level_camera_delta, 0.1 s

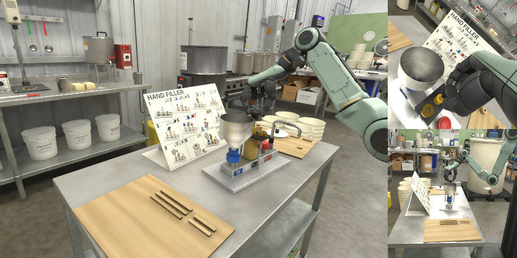R 223 207 739, -3 100 -3, -86 -2 51, 28, tips 20 32 148, 31 79 150, 7 79 150, -13 52 67. Base. Camera 437, 1 36 93, 100 -3 0

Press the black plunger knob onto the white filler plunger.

R498501501500500500485t502522494i499489497m500489496r500500500 B500500500
